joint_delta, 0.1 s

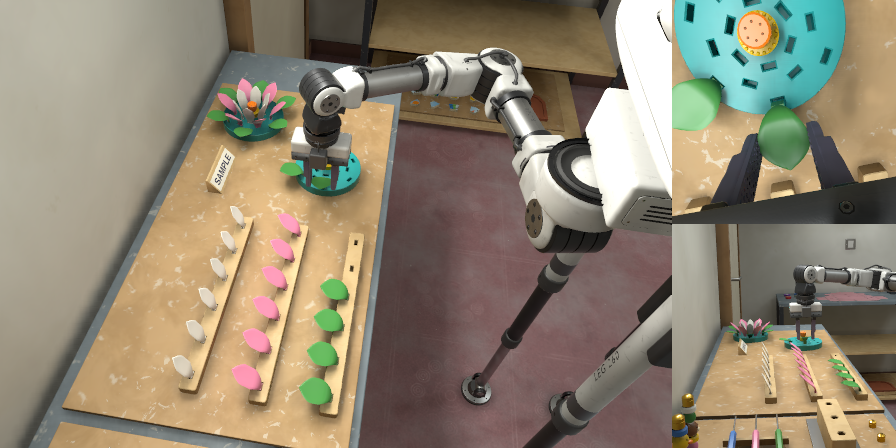R joints 79 90 -83 113 93 -97 -55, 656 -172 870, -1 -1 -100, -100 0 1, 41. Torso joints 567. Base. Camera 534 580 1652, 7 -63 -77, -99 -16 4

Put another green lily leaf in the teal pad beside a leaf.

R500496495501494503500496 B500500500
